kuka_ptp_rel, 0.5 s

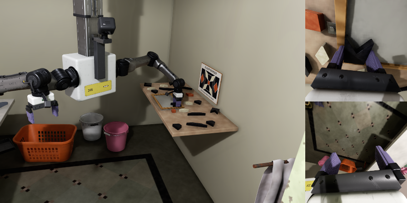R joints 154 84 -134 111 103 -106 27, 378 -492 1131, 0 0 -100, 0 -100 0, 94. L joints 80 104 -105 106 85 -66 -119, 276 622 853, 0 0 -100, -85 53 0, 58. Torso joints 302. Base. Camera 1373 -891 1636, -62 69 -39, 73 69 6

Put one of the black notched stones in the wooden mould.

L: PTP_REL {A1 -0.17, A2 -0.34, A3 -0.15, A4 -0.40, A5 0.16, A6 0.33, A7 -0.10}
L: GRIP(73.3)
